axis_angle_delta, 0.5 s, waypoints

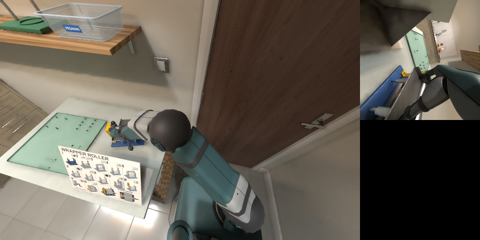R 316 625 139, 49 15 -86, -19 98 7, 67, tips 21 -14 122, 23 101 126, 6 35 76. Base. Camera 12 189 803, 59 13 -80, 21 -98 0

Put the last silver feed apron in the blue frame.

position: -0.1 0.0 -0.8; rotation: -0.42 0.83 -0.38 0.4; gripper: 9.6; thumb: -0.2 -2.2 -1.3; index: 0.1 2.3 -1.1; middle: 0.0 0.0 0.0
